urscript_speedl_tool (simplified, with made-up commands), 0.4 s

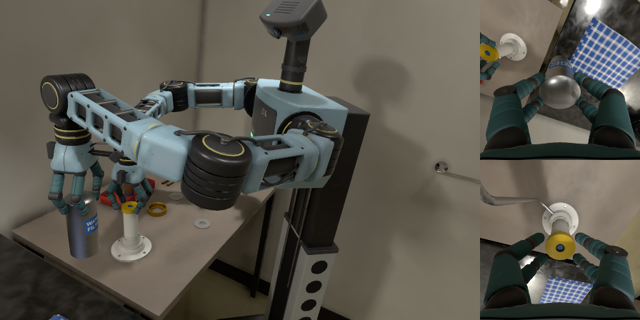R -252 504 756, 0 100 0, 99 0 -16, 43, tips 19 -30 130, 19 29 130, -19 29 130, -19 -29 131. L -283 370 549, 0 100 0, -1 0 -100, 38, tips 20 27 130, 19 -28 131, -19 -27 130, -19 27 131. Base. Camera 664, 5 40 91, 99 -12 0

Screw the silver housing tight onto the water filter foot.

right: speedl(in_tool([0.001, 0.002, -0.060, 0.00, 0.00, 0.00]), a=5)
right: rq_move(139)
right: set_thumb([0.000, 0.002, 0.003])
right: set_index([0.000, -0.003, 0.003])
right: set_middle([0.000, -0.002, 0.003])
right: set_ring([0.000, 0.002, 0.003])
left: speedl(in_tool([0.000, 0.000, 0.000, 0.00, 0.00, 0.00]), a=5)
left: rq_move(202)
left: set_thumb([0.000, 0.000, 0.000])
left: set_index([0.000, 0.000, 0.000])
left: set_middle([0.000, 0.000, 0.000])
left: set_ring([0.000, 0.000, 0.000])
set_base([0.000, 0.000, 0.000])
